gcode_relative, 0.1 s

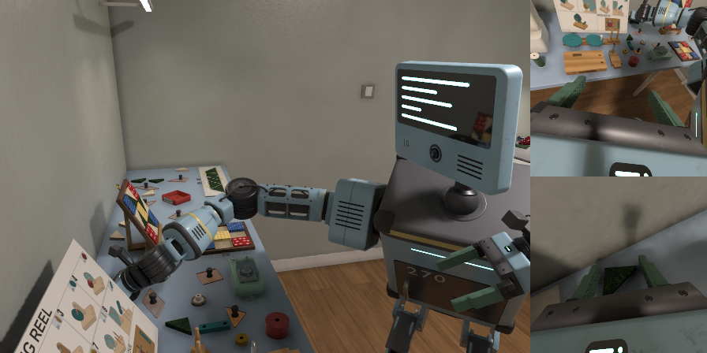R 592 -763 20, 41 -71 -57, -87 -50 -1, 68. L 391 18 249, 27 -80 -54, -94 -34 3, 110. Base. Camera 1061 41 637, -81 -50 -31, -53 85 0

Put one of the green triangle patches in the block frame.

T1 G91 G1 X0.0 Y0.0 Z0.0 A0.0 B0.0 C0.0 S48.1
